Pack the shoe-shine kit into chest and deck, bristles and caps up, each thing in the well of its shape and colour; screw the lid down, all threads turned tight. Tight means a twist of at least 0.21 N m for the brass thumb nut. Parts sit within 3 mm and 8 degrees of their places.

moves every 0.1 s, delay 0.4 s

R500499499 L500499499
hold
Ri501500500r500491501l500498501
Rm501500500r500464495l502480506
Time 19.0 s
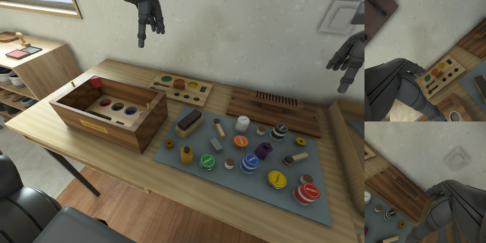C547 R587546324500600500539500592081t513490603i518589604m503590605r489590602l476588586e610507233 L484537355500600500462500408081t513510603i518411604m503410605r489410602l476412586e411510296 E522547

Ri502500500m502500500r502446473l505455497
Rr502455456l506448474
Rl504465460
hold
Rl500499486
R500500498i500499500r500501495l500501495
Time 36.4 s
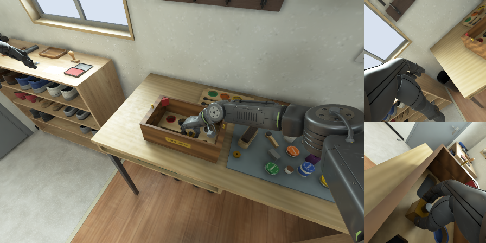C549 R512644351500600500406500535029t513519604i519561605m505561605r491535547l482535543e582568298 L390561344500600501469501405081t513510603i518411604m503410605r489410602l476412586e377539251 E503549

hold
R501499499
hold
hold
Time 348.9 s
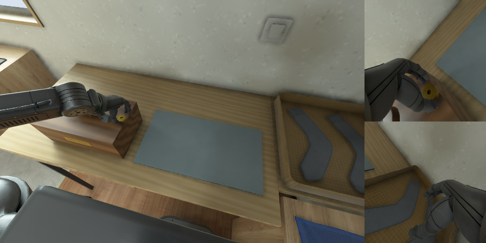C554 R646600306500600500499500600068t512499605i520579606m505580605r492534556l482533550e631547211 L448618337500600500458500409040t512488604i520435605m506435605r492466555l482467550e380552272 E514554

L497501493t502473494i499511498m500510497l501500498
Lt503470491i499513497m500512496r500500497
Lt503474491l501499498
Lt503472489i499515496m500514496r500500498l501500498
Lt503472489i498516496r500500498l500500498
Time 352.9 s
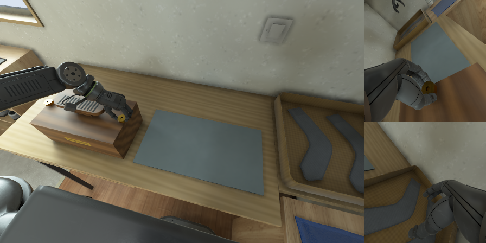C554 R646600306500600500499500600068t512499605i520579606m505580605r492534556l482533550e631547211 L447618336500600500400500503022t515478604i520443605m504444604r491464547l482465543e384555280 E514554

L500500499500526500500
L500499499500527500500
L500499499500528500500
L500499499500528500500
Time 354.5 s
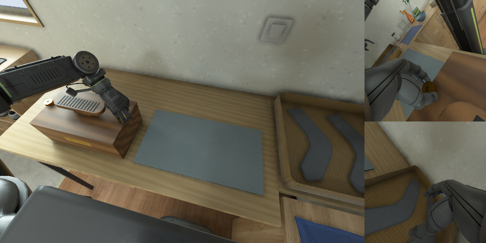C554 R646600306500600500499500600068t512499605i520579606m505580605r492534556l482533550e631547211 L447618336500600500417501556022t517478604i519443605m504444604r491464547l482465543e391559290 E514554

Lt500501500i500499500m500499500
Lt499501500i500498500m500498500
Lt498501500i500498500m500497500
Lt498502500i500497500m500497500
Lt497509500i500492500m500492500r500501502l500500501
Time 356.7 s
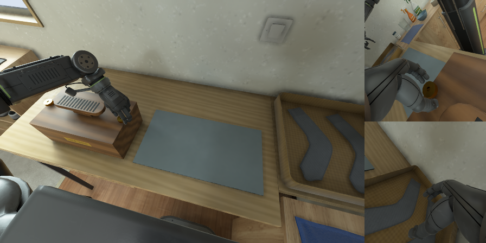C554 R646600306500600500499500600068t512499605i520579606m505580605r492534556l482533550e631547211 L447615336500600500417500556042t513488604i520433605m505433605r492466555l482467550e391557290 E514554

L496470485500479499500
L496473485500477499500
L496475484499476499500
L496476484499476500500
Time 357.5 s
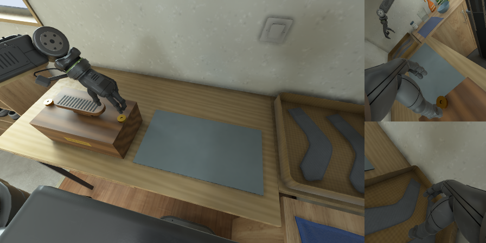C554 R646600306500600500499500600068t512499605i520579606m505580605r492534556l482533550e631547211 L446595330500600500404500528070t513502604i520420605m505420605r492466555l482467550e383550278 E514554

hold
hold
hold
hold
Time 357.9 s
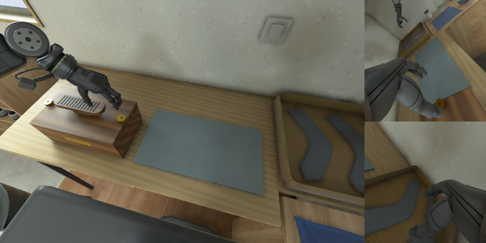C554 R646600306500600500499500600068t512499605i520579606m505580605r492534556l482533550e631547211 L445588326500600500400500506070t513502604i520420605m505420605r492466555l482467550e379548270 E514554

hold
hold
hold
hold
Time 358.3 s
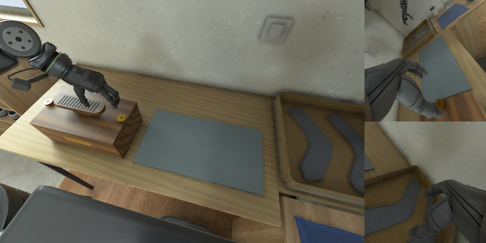C554 R646600306500600500499500600068t512499605i520579606m505580605r492534556l482533550e631547211 L444587325501600500400501500070t513502604i520420605m505420605r492466555l482467550e379548267 E514554

hold
hold
hold
hold
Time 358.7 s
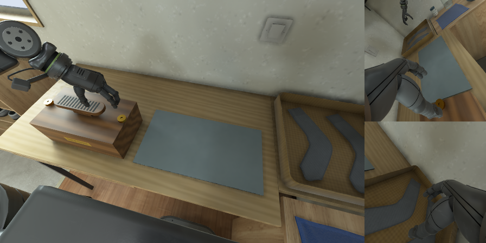C554 R646600306500600500499500600068t512499605i520579606m505580605r492534556l482533550e631547211 L444587325501600500400501500070t513502604i520420605m505420605r492466555l482467550e379548267 E514554

hold
hold
hold
hold
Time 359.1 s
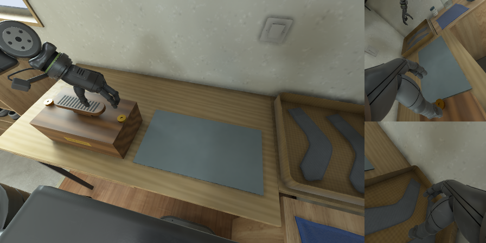C554 R646600306500600500499500600068t512499605i520579606m505580605r492534556l482533550e631547211 L444587325501600500400501500070t513502604i520420605m505420605r492466555l482467550e379548267 E514554

done
